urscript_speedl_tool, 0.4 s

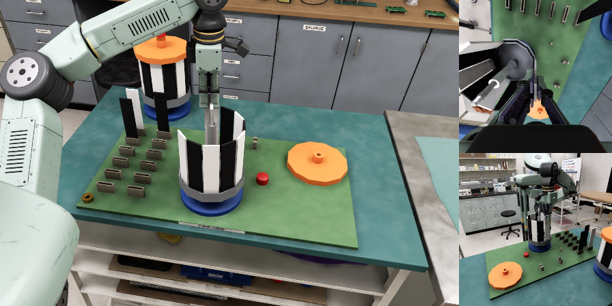R -34 451 712, 0 100 0, -3 0 100, 3. Base. Camera 693, 2 65 76, 100 -3 0

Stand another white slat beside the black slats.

speedl(in_tool([0.000, -0.012, 0.017, 0.01, 0.00, 0.00]), a=5)
rq_move(255)
set_base([0.000, 0.000, 0.000])
